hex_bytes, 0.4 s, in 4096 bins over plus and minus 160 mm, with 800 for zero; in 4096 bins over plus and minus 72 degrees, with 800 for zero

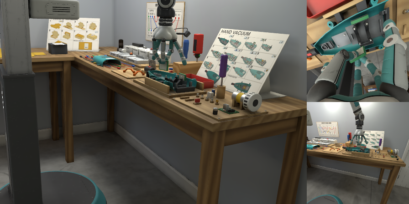R 53 200 1387, 0 100 0, -70 0 -71, 5, tips 0 -10 146, 92 -29 144, 7 9 146, -6 9 147, -90 -29 145. Base. Camera 1179, 1 27 96, 100 -4 0

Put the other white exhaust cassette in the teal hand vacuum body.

95A8BB96D7FD7FB982FFF800800800800800800800800800800800800800800800800800800
